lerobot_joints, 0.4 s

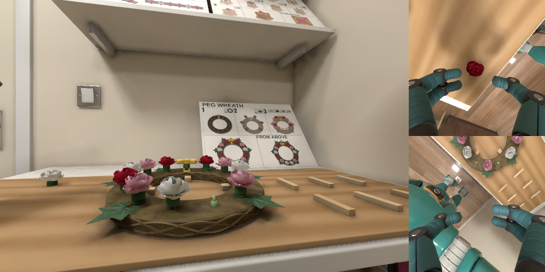R joints 158 75 -75 115 142 -106 129, 300 -143 1169, -1 1 -100, 70 -71 -1, 49, tips 0 -33 130, 12 32 131, -12 32 131. L joints 131 100 -95 127 -73 84 -99, 399 303 935, 0 0 -100, -88 -48 1, 49, tips 0 34 130, 12 -32 132, -12 -32 131. Torso joints 384. Base. Head -9 0. Camera 184 -14 981, 99 -16 0, -16 -99 0
{"right_j1.pos": 158.2, "right_j2.pos": 74.5, "right_j3.pos": -74.7, "right_j4.pos": 114.7, "right_j5.pos": 141.7, "right_j6.pos": -105.8, "right_j7.pos": 129.3, "right_grip.pos": 38, "right_thumb_x.pos": 0.0, "right_thumb_y.pos": -33.4, "right_thumb_z.pos": 130.0, "right_index_x.pos": 11.5, "right_index_y.pos": 32.2, "right_index_z.pos": 131.2, "right_middle_x.pos": -11.5, "right_middle_y.pos": 32.2, "right_middle_z.pos": 131.4, "left_j1.pos": 130.8, "left_j2.pos": 99.7, "left_j3.pos": -95.3, "left_j4.pos": 126.8, "left_j5.pos": -72.5, "left_j6.pos": 84.5, "left_j7.pos": -99.3, "left_grip.pos": 39, "left_thumb_x.pos": 0.0, "left_thumb_y.pos": 33.7, "left_thumb_z.pos": 130.5, "left_index_x.pos": 11.5, "left_index_y.pos": -32.4, "left_index_z.pos": 131.6, "left_middle_x.pos": -11.5, "left_middle_y.pos": -32.4, "left_middle_z.pos": 131.4, "t1.pos": 383.8, "forward.pos": 0.0, "left.pos": 0.0, "turn_left.pos": 0.0, "pan.pos": -9.4, "tilt.pos": 0.0}

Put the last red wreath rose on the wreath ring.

{"right_j1.pos": 158.2, "right_j2.pos": 74.5, "right_j3.pos": -74.7, "right_j4.pos": 114.8, "right_j5.pos": 141.7, "right_j6.pos": -105.8, "right_j7.pos": 129.3, "right_grip.pos": 39, "right_thumb_x.pos": 0.0, "right_thumb_y.pos": -33.6, "right_thumb_z.pos": 129.8, "right_index_x.pos": 11.5, "right_index_y.pos": 32.4, "right_index_z.pos": 131.2, "right_middle_x.pos": -11.5, "right_middle_y.pos": 32.9, "right_middle_z.pos": 131.5, "left_j1.pos": 129.5, "left_j2.pos": 100.2, "left_j3.pos": -95.8, "left_j4.pos": 127.3, "left_j5.pos": -74.0, "left_j6.pos": 83.3, "left_j7.pos": -99.6, "left_grip.pos": 39, "left_thumb_x.pos": 0.0, "left_thumb_y.pos": 33.8, "left_thumb_z.pos": 130.4, "left_index_x.pos": 11.5, "left_index_y.pos": -32.7, "left_index_z.pos": 131.7, "left_middle_x.pos": -11.5, "left_middle_y.pos": -32.2, "left_middle_z.pos": 131.5, "t1.pos": 383.8, "forward.pos": 0.0, "left.pos": 0.1, "turn_left.pos": 0.0, "pan.pos": -9.4, "tilt.pos": 0.0}
